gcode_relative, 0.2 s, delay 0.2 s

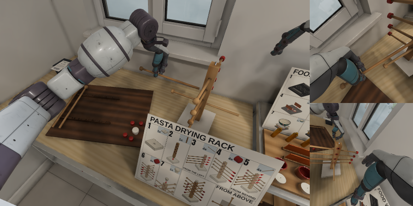R 715 -286 423, 0 1 -100, 78 62 0, 119, tips 21 -14 152, 30 130 153, 6 130 155. L 785 186 230, -20 6 -98, -94 28 21, 5, tips 21 -44 153, 33 -69 154, 9 -69 155. Base. Head 17 48. Camera 190 23 685, 64 19 -74, 29 -96 0

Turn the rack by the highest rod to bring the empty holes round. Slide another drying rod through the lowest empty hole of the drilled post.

T1 G91 G1 X0.0 Y0.0 Z0.0 A0.0 B0.0 C0.0 S118.9
T2 G91 G1 X-3.1 Y-7.8 Z-0.2 A0.0 B0.0 C0.0 S0.0
